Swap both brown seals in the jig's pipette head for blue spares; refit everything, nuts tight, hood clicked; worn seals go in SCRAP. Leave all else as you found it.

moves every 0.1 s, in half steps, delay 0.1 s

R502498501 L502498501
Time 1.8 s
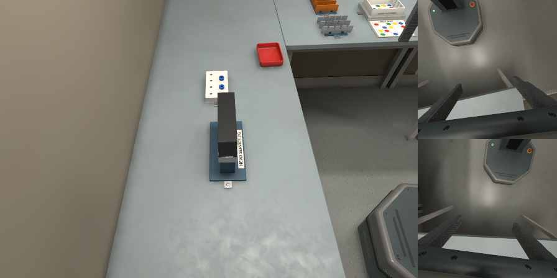C552 R623611398500600500490500401128e663558472 L609620288500600500490500401128e648566214

B502499500
B509498502
B518496503
B527493505
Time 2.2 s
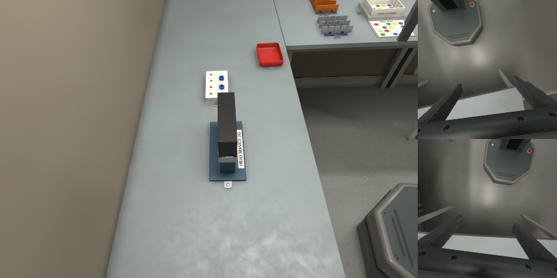C552 R621611399500600500490500400128e661558472 L608619288500600500490500400128e647566215

B535491506
B542489507
B548488508
B552487509
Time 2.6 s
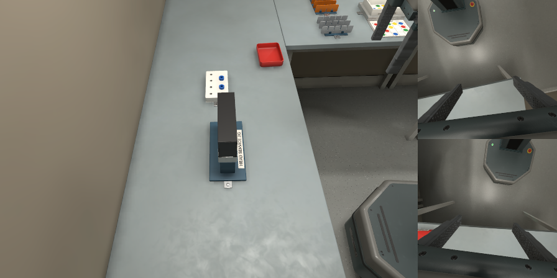C552 R604611402500600500492500400128e645558476 L592620292500600500492500400128e635566218

B556487510
B558486510
B558486510
B557486510
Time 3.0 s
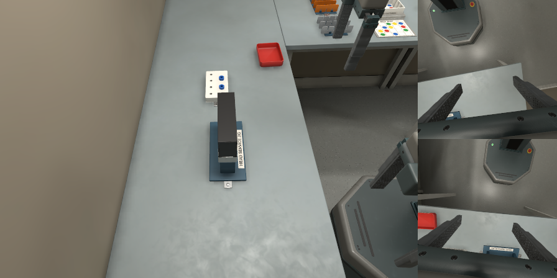C552 R579611406500600500495500400128e619558481 L570620295500600500495500400128e616566223

B555486510
B551487509
B546489508
B540490507
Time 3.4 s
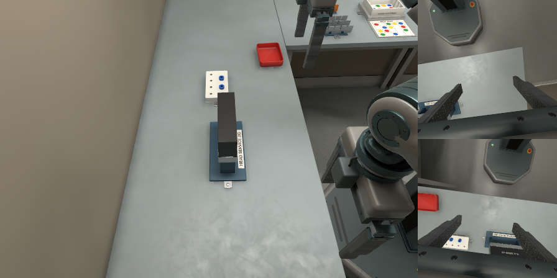C552 R555611410500600500498500400128e592558486 L550620299500600500498500400128e597566228

B533492506
B524494504
B515496503
B507498501
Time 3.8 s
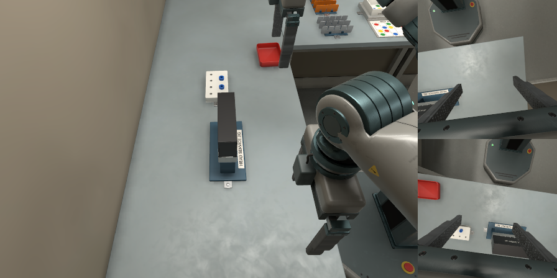C552 R541611411500600500499500400128e575557488 L538620300501600500499500400128e585566230

hold
hold
hold
hold
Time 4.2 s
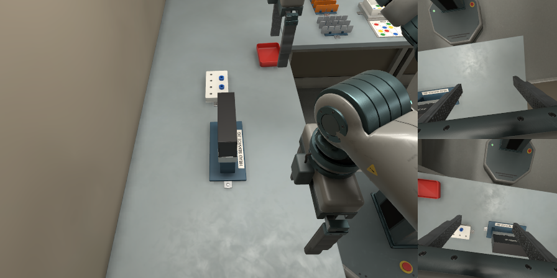C552 R541611411500600500499500400128e573557489 L538620300500600500499500400128e584566230

hold
hold
hold
R478498477500532500460
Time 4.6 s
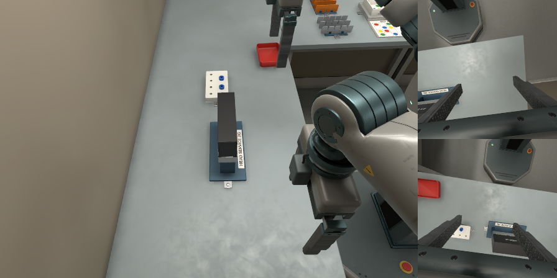C552 R540611411500600500499500400128e573558488 L537620300500600500499500400128e583566230

R452498451500566500460
R423500424500600500463e458466409
R408500409500618500500e457460390
R401502402501632503500e457460379
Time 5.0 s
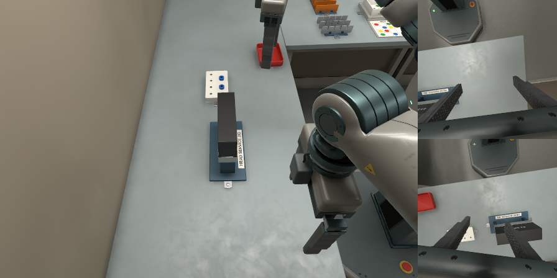C552 R532611403501600500463500407074e569555481 L537620300500600500499500400128e583566230

R401504402501638503500e458468372
R407516408501644503500e463476375
R415536417501640503500e465490385
R426564430500608504500e462512406
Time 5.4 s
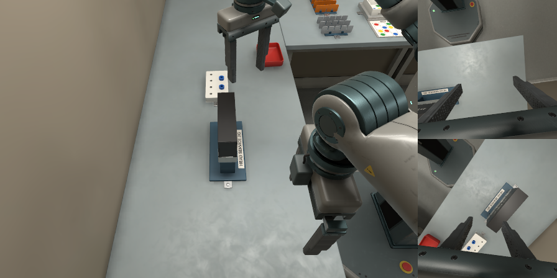C552 R516613388501600501408502461073e563549461 L537620300500600500499500400128e583566230

R440590442498570504500e459534430
R459604462498534504500
R477602479
R490570492499504502500
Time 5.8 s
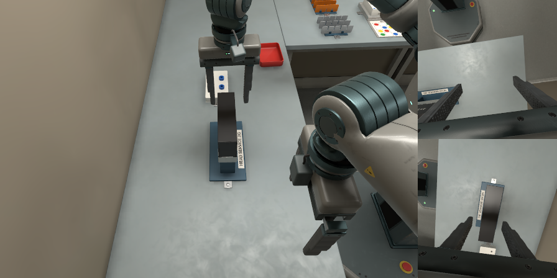C552 R506627378501600501400501500073e556552448 L537620300500600500499500400128e583566230

hold
hold
hold
R502500501
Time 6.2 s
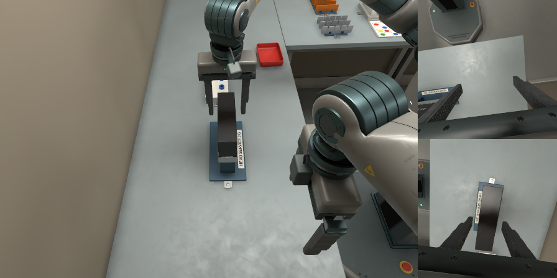C552 R505634378500600500400500501073e554556447 L537620300500600500499500400128e584566230

hold
hold
R504498502
R504496505
hold
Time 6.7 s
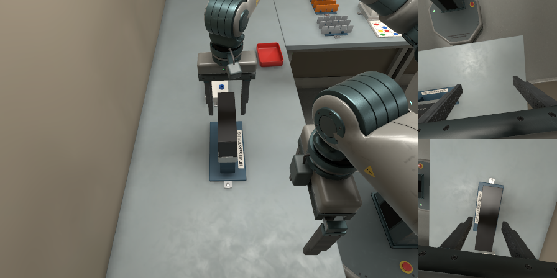C552 R505634377500600500400500501073e554556447 L537620300500600500499500400128e584566230

hold
hold
hold
R502516501
R500536500
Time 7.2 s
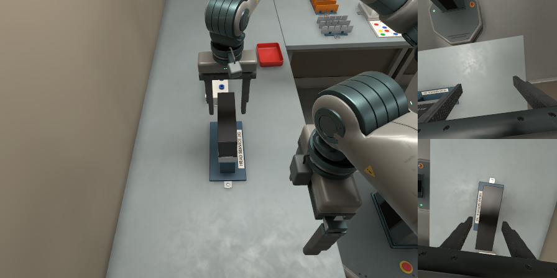C552 R505634378500600500400500501073e554556447 L537620300500600500499500400128e584566230

R500552500
R501552498
R502538501
hold
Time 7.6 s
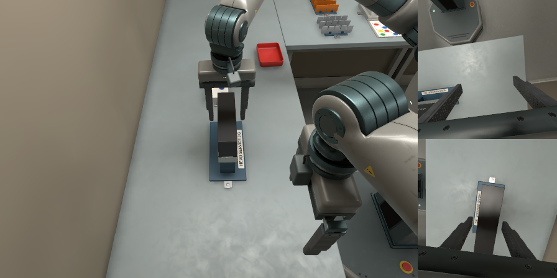C552 R505641377500600500400500501073e552560447 L537620300500600500499500400128e584566230

hold
hold
hold
R502498501500500500460
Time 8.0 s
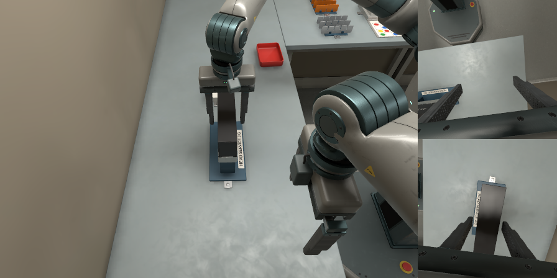C552 R505644377500600500400500501073e552561447 L537620300500600500499500400128e584566230

R502498501500500500460
R502498501500500500460
R504498502500500500490
R504498502500500500490
R504498502500500500490
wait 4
R504478502
R504458502e508482493
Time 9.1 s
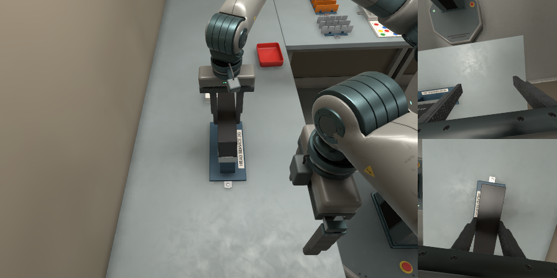C552 R505644377500600500400500501050e552561447 L537620300500600500499500400128e584566230

R504436502e512472491
R504414500
R504426500
R502434505
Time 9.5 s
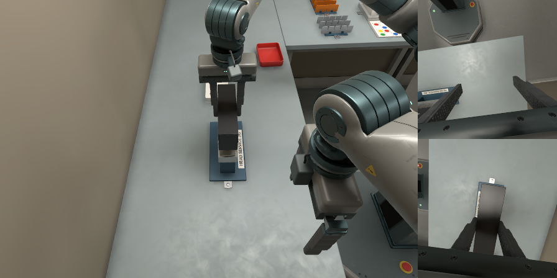C552 R506634377500600500400500501050e554557447 L537620300500600500499500400128e584566230

R513434523
R530436546
R549452577
R564472599e546478600
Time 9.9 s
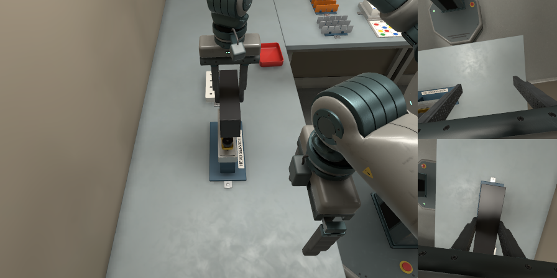C552 R508624381500600500400500501050e557552449 L537620300500600500499500400128e583566230

R573490613e552486613
R576498616e558492616
R576502616e559502617
R576506616e563508614
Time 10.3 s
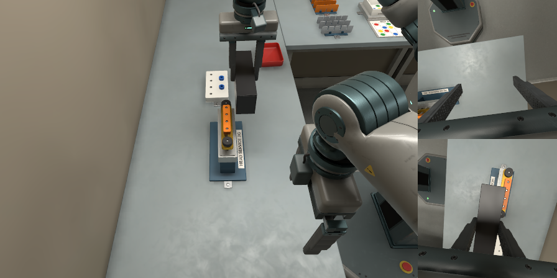C552 R520622401499600500400499501050e568548472 L537620300500600500499500400128e584566230

R576516616e564518612
R574528615e563528610
R570546609e560540603
R566562600e555548596
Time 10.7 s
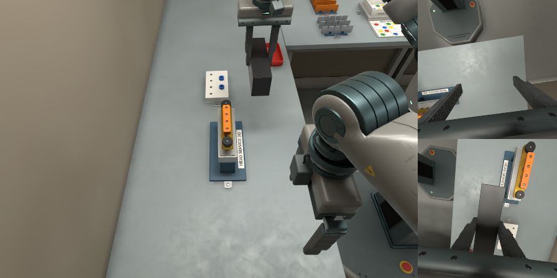C552 R531625418499600500400499501050e577550487 L537620300500600500499500400128e584566230

R559582589e545556584
R550596575e534560571
R541612559e519564556
R531620544e505564541
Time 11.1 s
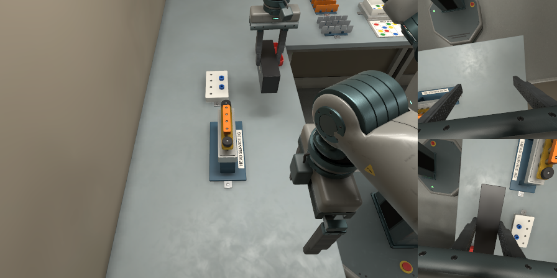C552 R540639432500600500400500501050e586559502 L537620300500600500499500400128e583566230

R521622528e492562527
R514616517e482556515
R510598508e478548506
R507578504e480538503
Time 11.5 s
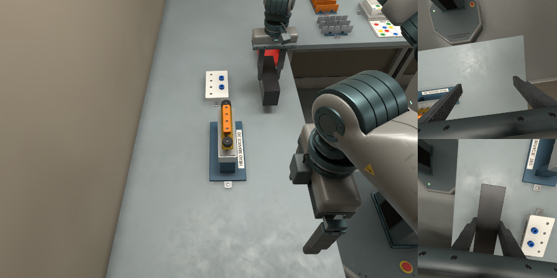C552 R543659437500600500400500501050e586569507 L537620300500600500499500400128e583566230

R504548502e487524500
hold
hold
hold
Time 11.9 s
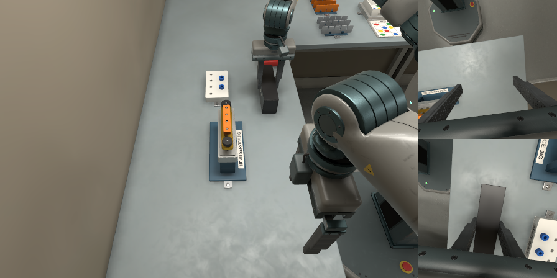C552 R543668438500600500400500501050e583574508 L537620300500600500499500400128e583566230

hold
hold
hold
R501496498
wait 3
R501498498500500500524
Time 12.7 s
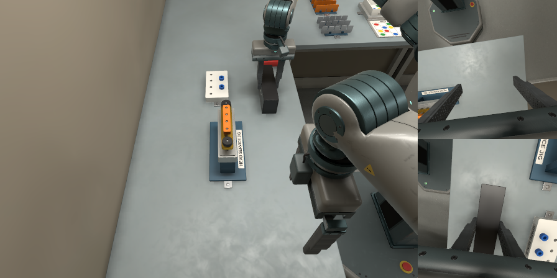C552 R543667437500600500400500501050e583574508 L537620300500600500499500400128e583566230

hold
hold
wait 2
R502496501
R502486501
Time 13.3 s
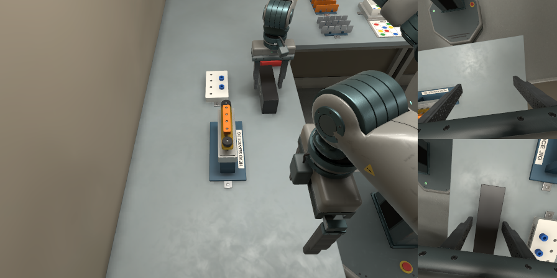C552 R543667437500600500400500501074e583574507 L537620300500600500499500400128e583566230

R502458501
R503426499
R499394493e519452494
R492376485e514440483
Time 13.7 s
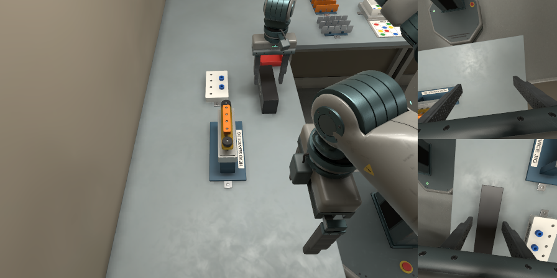C552 R543660437500600500400500501074e585572508 L537620300500600500499500400128e583566230

R480372466e497434464
R468380446e480434446
R454402422e455440423
R443424405e440446406
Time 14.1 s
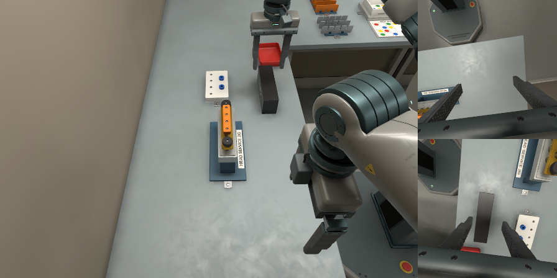C552 R539640432500600500400500501074e586562504 L537620300500600500499500400128e583566230

R434452391e426460394
R431472385e421472386
R428488381e420484383
R426496380e424494381
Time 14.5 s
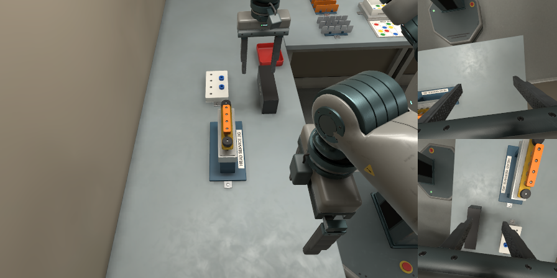C552 R528632414501600501400501501074e575554487 L537620300500600500499500400128e583566230

R426500380e427502378
R426500380e433508377
R426498380e436514374
R429502384e444518376
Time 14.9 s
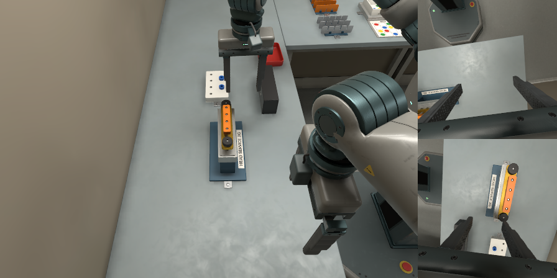C552 R516632394501600501400501501074e563553467 L537620300500600500499500400128e583566230

R441520404
R456538430
R474536461
hold
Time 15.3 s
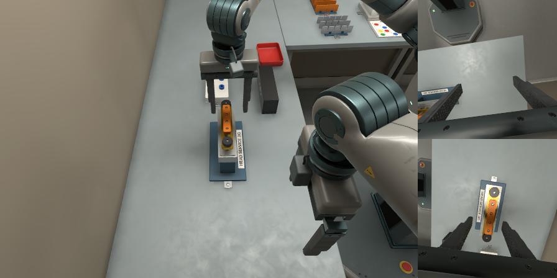C552 R506636378501600501400501501074e554556449 L537620300500600500499500400128e583566230

hold
hold
hold
hold
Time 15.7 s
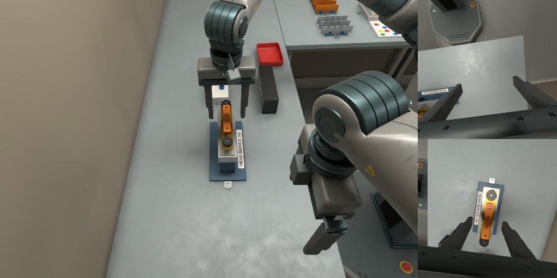C552 R505637377500600500400500501074e553558447 L537620300500600500499500400128e583566230

hold
hold
R503498504
hold
R503498504
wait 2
R504518502500500500467
R504534502
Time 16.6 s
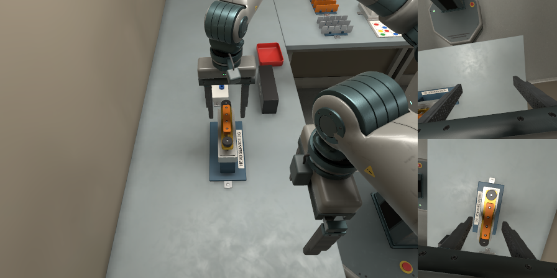C552 R505637377500600500400500501074e553558447 L537620300500600500499500400128e584566230

R504536502
hold
hold
hold
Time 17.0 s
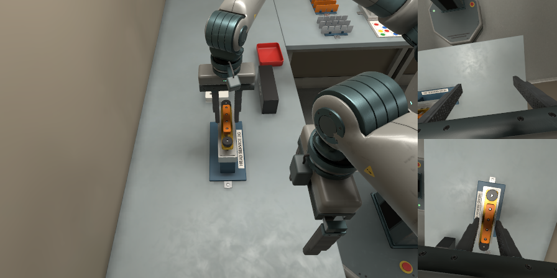C552 R505642377500600501400500501041e552560447 L537620300500600500499500400128e584566230

hold
hold
R501498503
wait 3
R502498501499500502460
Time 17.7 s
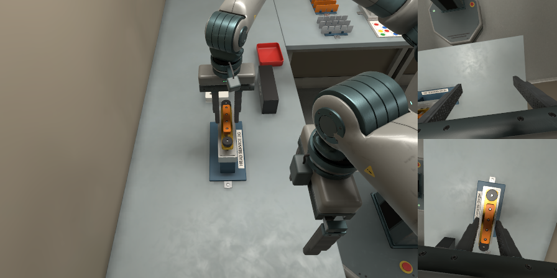C552 R505643377500600500400500501041e552560447 L537620300500600500499500400128e584566230

hold
hold
hold
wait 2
R504482502
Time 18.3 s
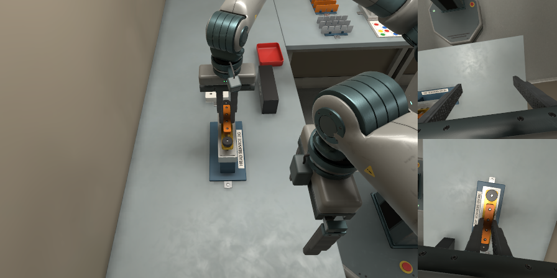C552 R505643377500600500400500501019e552560447 L537620300500600500499500400128e584566230

R506466501
R529448502
R555444503
R587462504e530458525
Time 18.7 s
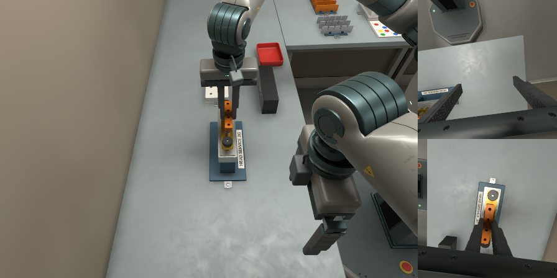C552 R507637377500600500400500501019e553558448 L537620300500600500499500400128e584566230

R609492505e528464531
R614532503e519482528
R606564503e506500522
R580592503e490522510
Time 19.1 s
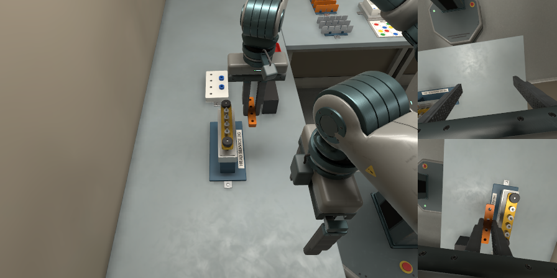C552 R524637377499600500400499501019e558551453 L537620300500600500499500400128e584566230

R555610503e477538501
R533622502e468552492
R518626501e464562487
R508624502e463566484
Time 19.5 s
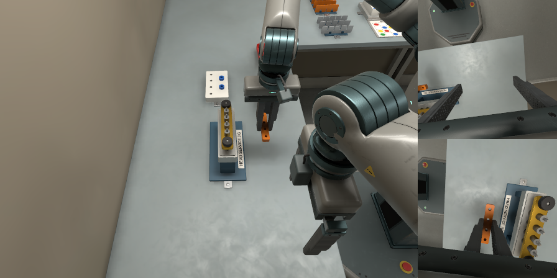C552 R532658377500600500400500501019e554558453 L537620300500600500499500400128e583566230

R505616503e464566483
R504596502e470556484
R504574502e477546488
R502544501e486530492
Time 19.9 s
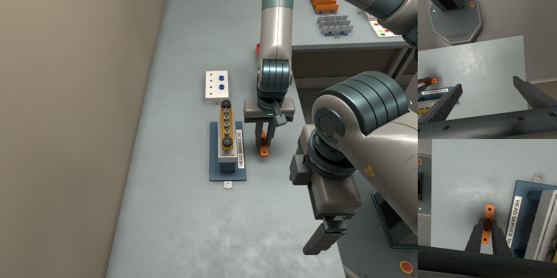C552 R533674378500600500400500501019e550566451 L537620300500600500499500400128e583566230

R502522501e493516496
hold
hold
hold
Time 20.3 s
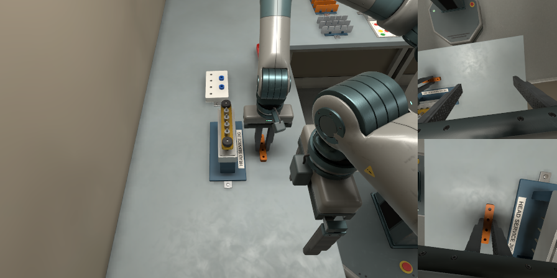C552 R533678377500600500400500501020e549569450 L537620300500600500499500400128e584566230

R501498503500500500521
hold
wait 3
R502494501
R502486501
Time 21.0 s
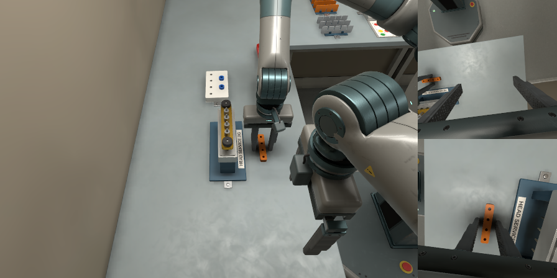C552 R533678378500600500400500501041e549569450 L537620300500600500499500400128e584566230

R502460501
R502432501
R502402501
R504382502e532442517
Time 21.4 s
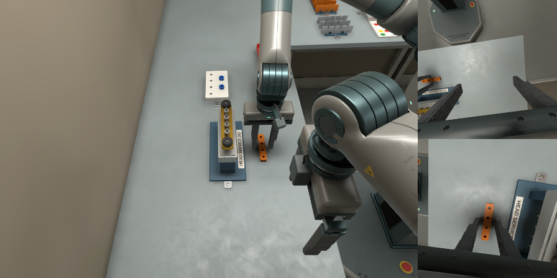C552 R533673378500600500400500501041e550566451 L537620300500600500499500400128e583566230

R498372504e534440516
R490370506e534442516
R473376512e530456516
R454384518e523468512
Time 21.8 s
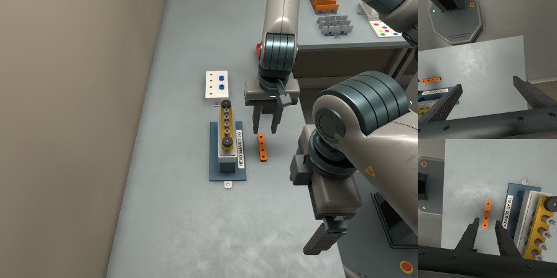C552 R532654378499600500400499501041e556556454 L537620300500600500499500400128e583566230

R428404527e511486508
R407426533e499502502
R392458539e486522497
R391486541e478534490
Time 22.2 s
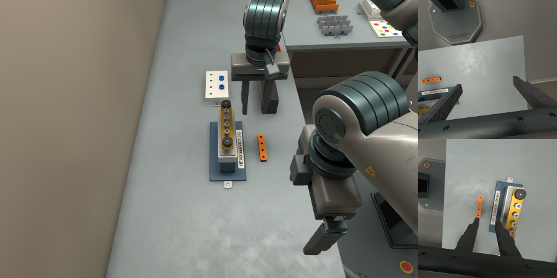C552 R522637381500600500400500501041e559552456 L537620300500600500499500400128e583566230

R416520534e475540491
R446548523e476540494
R475560512
R493558505
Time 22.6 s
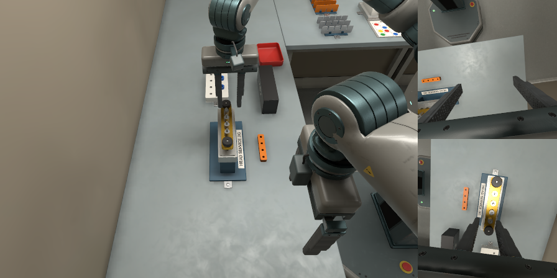C552 R506638387500600500400500501041e556557455 L537620300500600500499500400128e584566230

R499538502
hold
hold
hold
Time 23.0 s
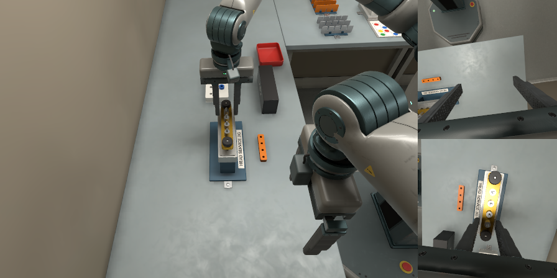C552 R505645387500600500400500501041e554561456 L537620300500600500499500400128e584566230

hold
R502500501500500500460
hold
hold
